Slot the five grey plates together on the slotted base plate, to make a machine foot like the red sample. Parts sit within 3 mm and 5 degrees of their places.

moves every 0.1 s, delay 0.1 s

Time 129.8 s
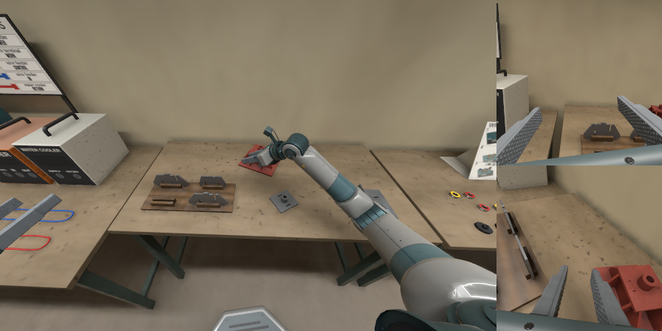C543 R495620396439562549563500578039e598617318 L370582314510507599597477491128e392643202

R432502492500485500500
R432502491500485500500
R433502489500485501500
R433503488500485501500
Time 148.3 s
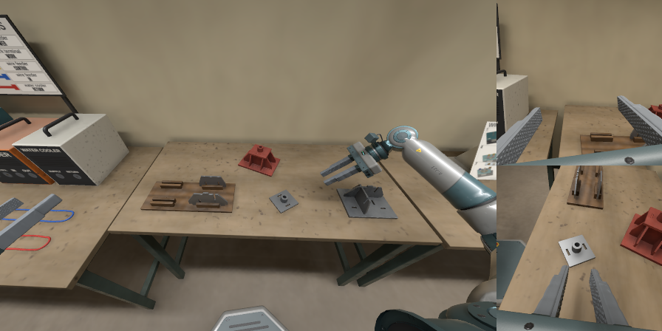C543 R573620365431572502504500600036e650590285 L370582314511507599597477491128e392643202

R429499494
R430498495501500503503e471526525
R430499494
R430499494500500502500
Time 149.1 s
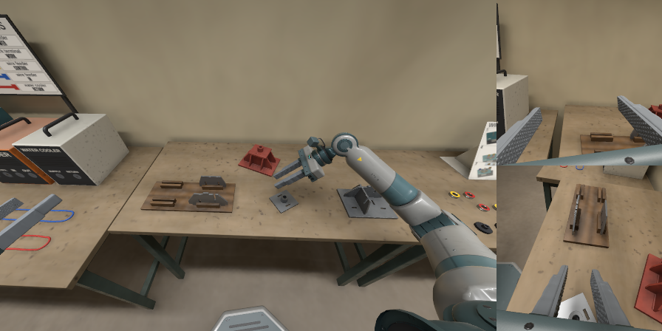C543 R525620361428569502503500600039e630605303 L370582314510507599597477491128e392643202

R431502494501500502500
R431503494501500502500
R431503494501501502500
R431504494500501502500
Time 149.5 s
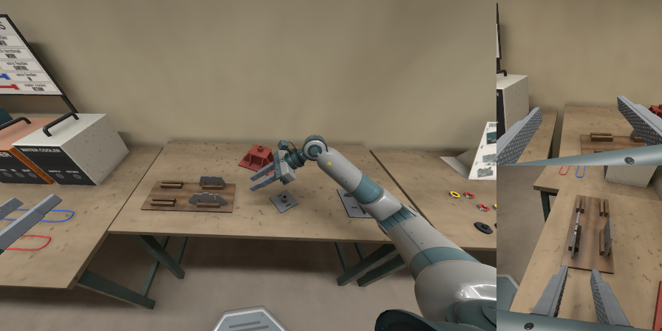C543 R501622360427568502503500600039e615612312 L370582314510507599597477491128e392643202

R432504494500500502500
R433504494500500502500e443515516
R436504494e445514513
R441503494501500502500
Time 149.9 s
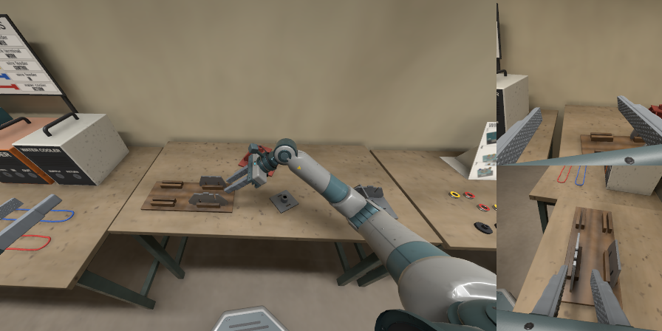C543 R480623358425567502503500600039e596617319 L370582314510507599597477491128e393643202

R454502496
R468500497
R483499498
hold
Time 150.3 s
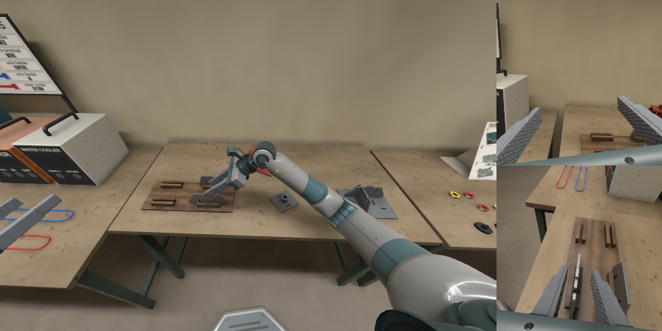C543 R462625357424566502503500600039e581620322 L370582314511507599597477491128e393643202

hold
hold
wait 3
R503500499
hold
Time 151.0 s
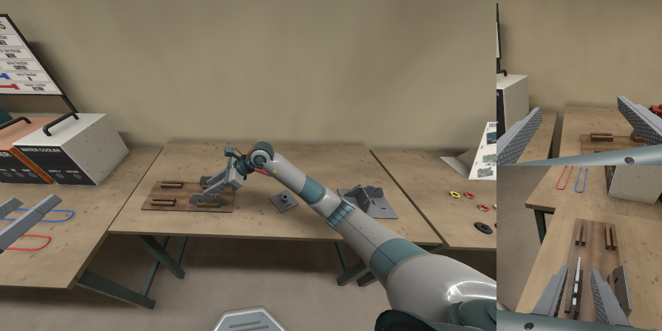C543 R460624357424565503503500600039e580620323 L370582314511507599597477491128e393643202

R503500499
hold
hold
R501501499500500500497
R497509499
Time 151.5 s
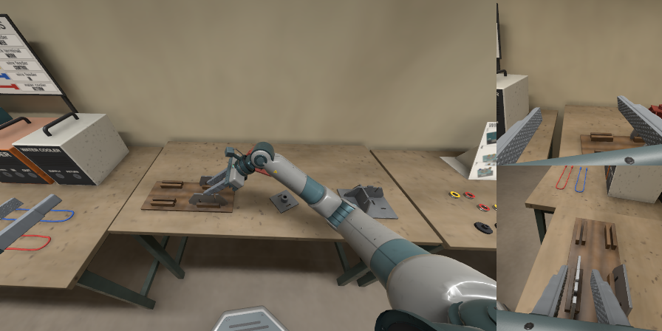C543 R461625357424565503503500600039e580620322 L370582314511507599597477491128e393643202

R492518499500500500495
R487527499
R484531500500500501497
R485530499
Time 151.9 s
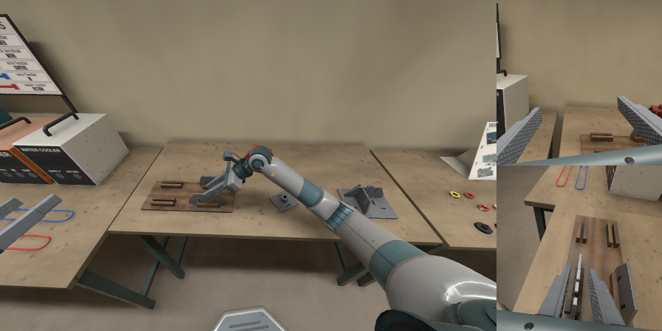C543 R458630357424565503503500600031e578622321 L370582314511507599597477491128e393643202

R488525499
R494514500
R497506499
R500501499
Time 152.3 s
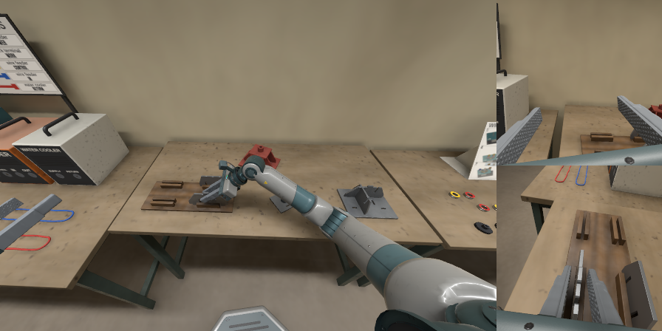C543 R454639357424565502503500600028e575626318 L370582314511507599597477491128e393643202

R501500499500500500472
R501499499
hold
hold
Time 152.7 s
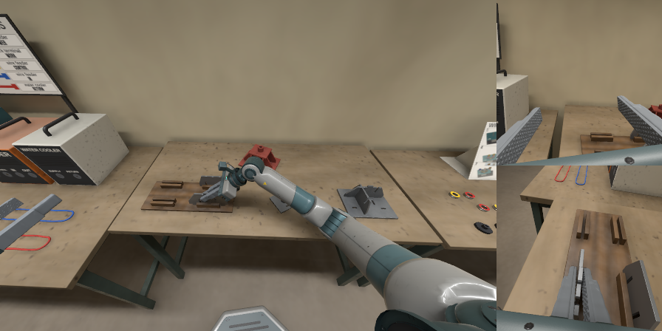C543 R453640357424565502503500600005e575626318 L370582314511507599597477491128e393643202

R501497499
R501489499
R501479499
R501461499
R501449499
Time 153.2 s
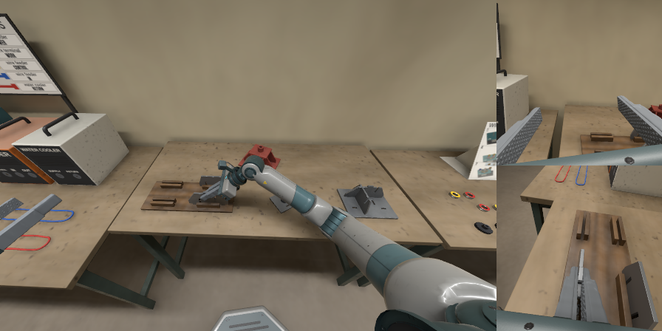C543 R453638357424565502503500600006e575625319 L370582313511507599597477491128e393643202

R501443499
R501448499e491479519
R501459499
R501471499
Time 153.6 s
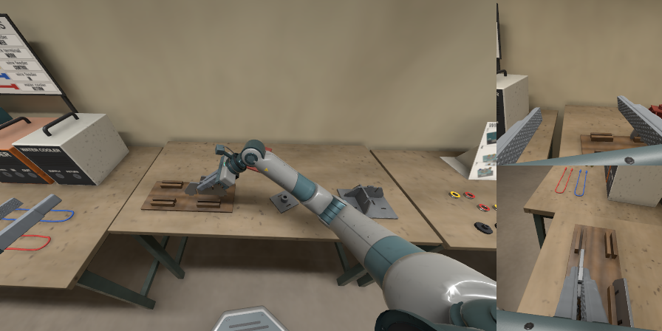C543 R453621357424565502503500600006e573618326 L370582313511507599597477491128e393643202

R502482500
R502491499
hold
hold
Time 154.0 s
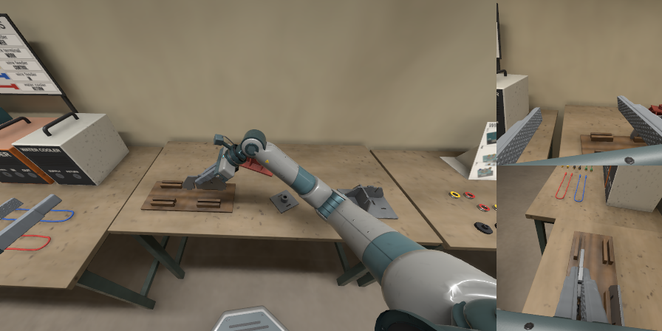C543 R453614357424565502503500600006e572615328 L370582313511507599597477491128e393643202

hold
R512497499
R526496498
R545495498
R559494498
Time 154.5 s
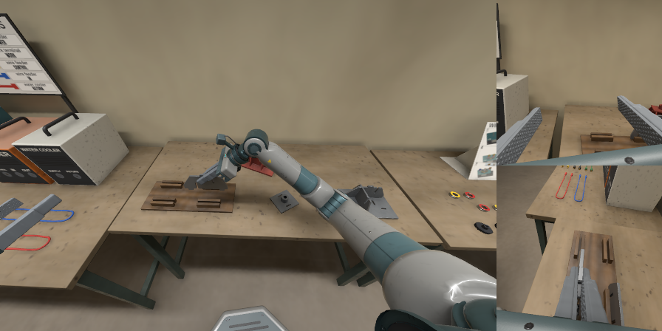C543 R457613357424565502503500600006e575615328 L370582313511507599597477491128e393643202

R568494498
R570494498
R571494497
R571494497e557493475
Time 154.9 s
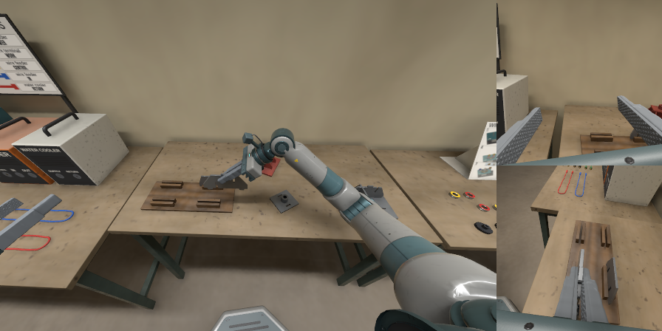C543 R474612356424565503503500600006e593614323 L370582313511507599597477491128e393643202

R571494498
R571495498
R571495498
R571495498
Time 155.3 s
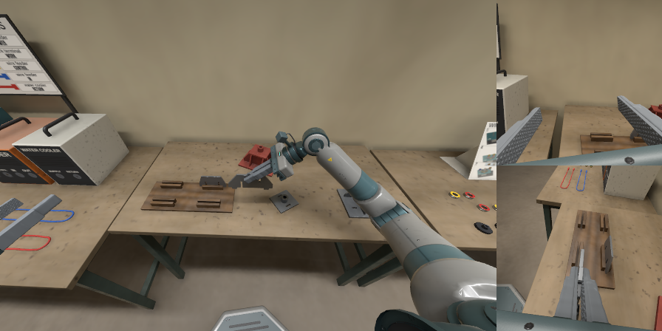C543 R498611356424565502503500600006e613611314 L370582313511507599597477491128e393643202

R571495497
R571496498
R571497498
R571498498
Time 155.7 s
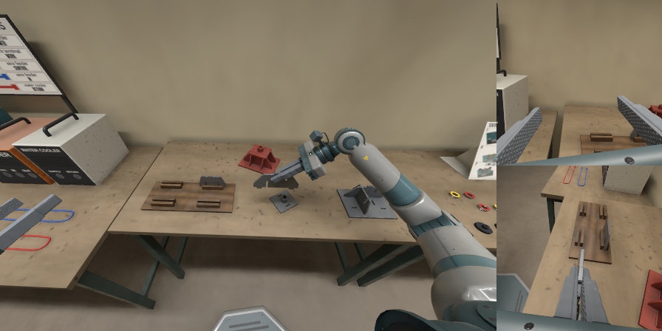C543 R522610355424565502503500600006e631605301 L370582313511507599597477491128e393643202

R571498498
R571498498e534478463
R571499498
R571500498
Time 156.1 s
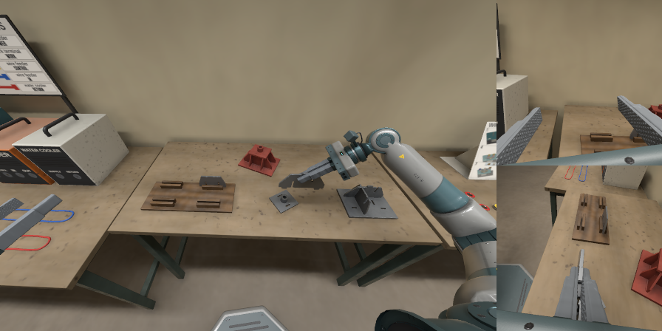C543 R550610355424565502503500600006e645597288 L370582314511507599597477491128e392643202

R571500497
R571500498
R571501497
R571502498
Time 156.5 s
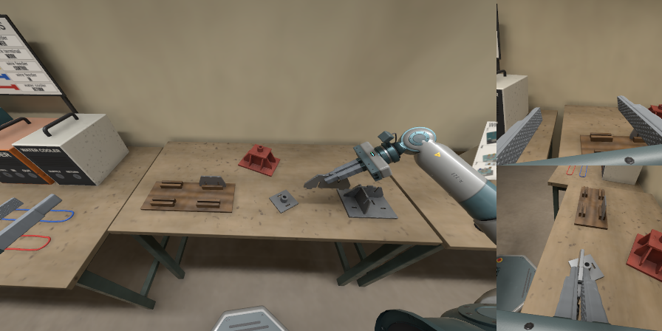C543 R574610354424564502503500600006e654589276 L370582314511507599597477491128e392643202

R571502497
R571502498
R570502497
R570503497
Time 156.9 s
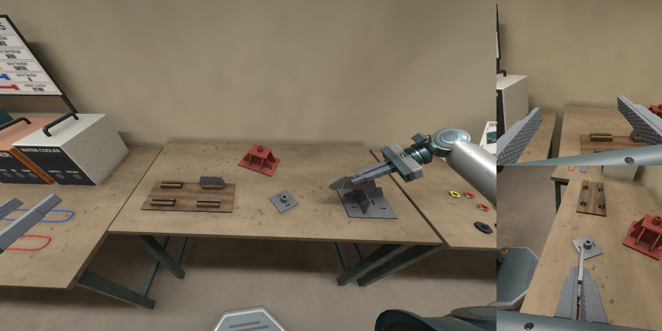C543 R595611354424564502503500600006e659582269 L370582314511507599597477491128e392643202

R567505497
R561509497
R543518497
R525525498
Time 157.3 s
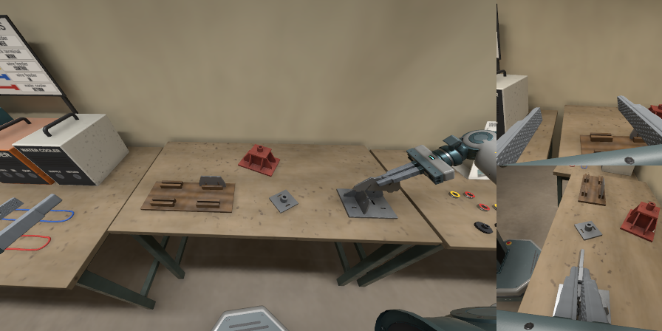C543 R621613354424564502503500600006e660578269 L370582314511507599597477491128e392643202

R510527498
R503523498
R500513498
hold
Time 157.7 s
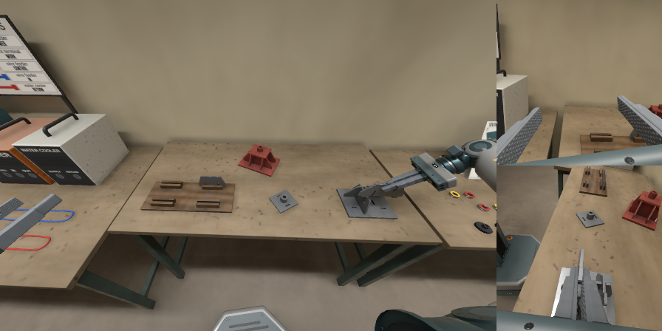C543 R628622354424565502503500600006e658582269 L370582314511507599597477491128e392643202

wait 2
R499498499
hold
R498497499
R497497499
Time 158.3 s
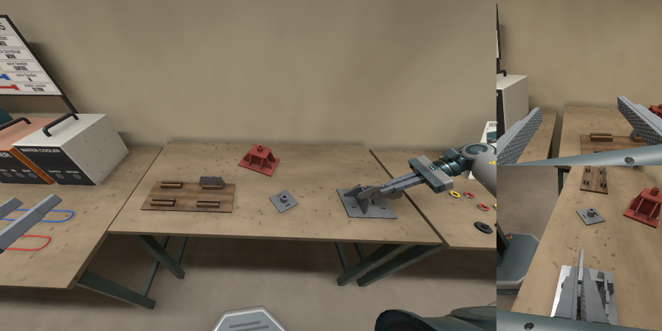C543 R628624354424565502503500600006e658582270 L370582314511507599597477491128e392643202

hold
hold
hold
R499500498
R499503498
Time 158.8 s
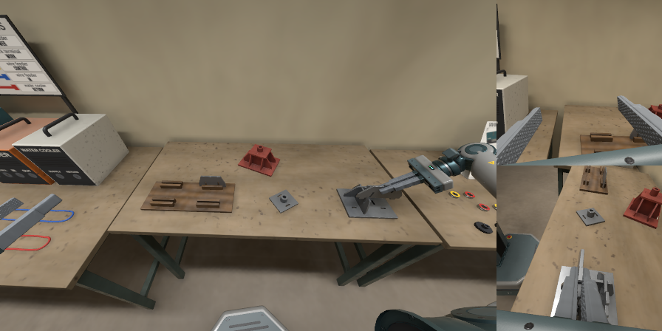C543 R627624354424565502503500600006e658582269 L370582314511507599597477491128e392643202

R499508498
R499512499
R500516499
R499517499
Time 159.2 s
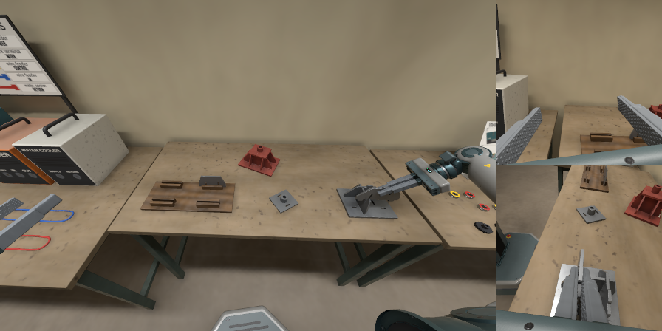C543 R627627354424565502503500600006e658584269 L370582314511507599597477491128e392643202

R499514498
R499510498
R500507498
R500505499
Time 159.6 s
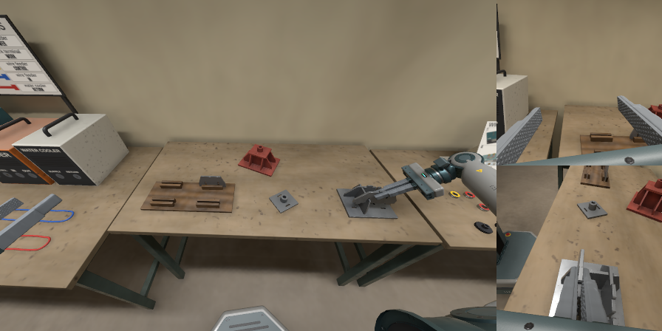C543 R627633353424565502503500600006e657587270 L370582314511507599597477491128e392643202

R499503499
hold
hold
hold
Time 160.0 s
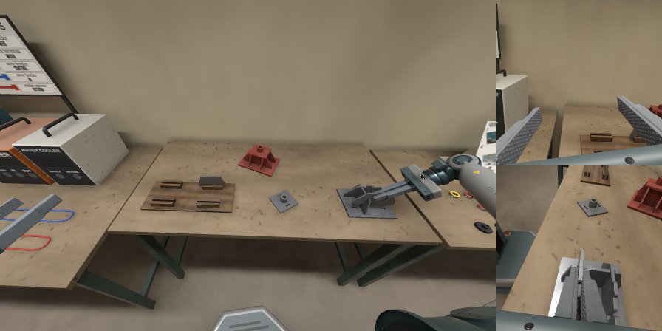C543 R627635354424565502503500600006e656588270 L370582314511507599597478491128e392643202

hold
hold
hold
R500496498
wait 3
